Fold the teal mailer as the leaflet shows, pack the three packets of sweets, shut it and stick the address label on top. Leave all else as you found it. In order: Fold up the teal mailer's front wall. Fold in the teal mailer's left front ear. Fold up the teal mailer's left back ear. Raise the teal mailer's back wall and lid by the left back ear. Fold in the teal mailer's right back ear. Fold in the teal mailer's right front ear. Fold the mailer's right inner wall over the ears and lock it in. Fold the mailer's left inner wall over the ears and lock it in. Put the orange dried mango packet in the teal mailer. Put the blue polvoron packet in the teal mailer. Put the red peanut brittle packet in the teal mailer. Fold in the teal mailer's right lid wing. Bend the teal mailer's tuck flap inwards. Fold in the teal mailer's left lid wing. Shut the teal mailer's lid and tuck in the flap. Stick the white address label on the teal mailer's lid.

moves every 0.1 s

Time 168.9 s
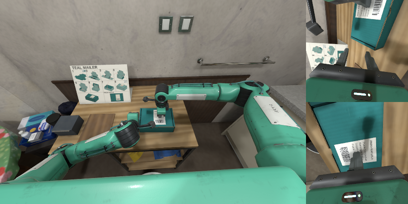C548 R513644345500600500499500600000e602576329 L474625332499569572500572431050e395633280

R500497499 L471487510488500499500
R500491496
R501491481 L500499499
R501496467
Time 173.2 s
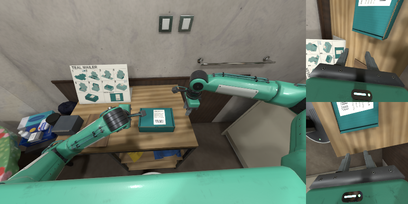C548 R550623341500600500499500600040e635563307 L467622335500577564501564424050e391630281

done
